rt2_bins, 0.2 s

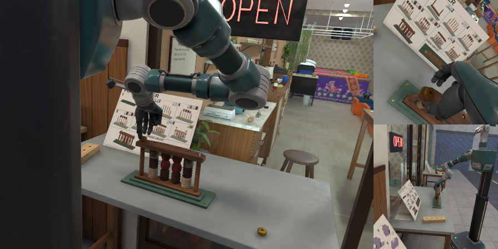R 473 -94 189, -3 1 -100, 96 -28 -3, 42, tips 15 18 124, 24 75 125, 7 75 125, -10 41 66, -21 39 59. Base. Camera -457 -191 504, 96 -5 -28, -3 -100 9

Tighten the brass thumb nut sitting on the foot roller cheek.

0 128 128 129 128 127 209 145 128 128 128 128 128 128 128 128 128 128 128 128 128 128 128 128 128 128
